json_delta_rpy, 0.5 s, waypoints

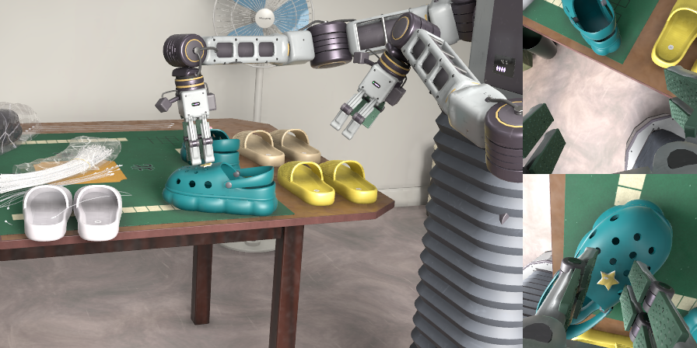R 665 -351 122, -16 9 -98, -10 -99 -8, 38. L 408 -136 227, 34 -37 -86, -72 -70 1, 112. Camera 1184 1325 585, -36 -89 -28, -93 36 6

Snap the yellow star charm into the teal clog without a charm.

{"right": {"position": {"x": -0.1, "y": -2.1, "z": -12.7}, "rotation": {"roll": 0.0, "pitch": 0.0, "yaw": -0.1}}, "left": {"position": {"x": 0.2, "y": 0.0, "z": -0.1}}}
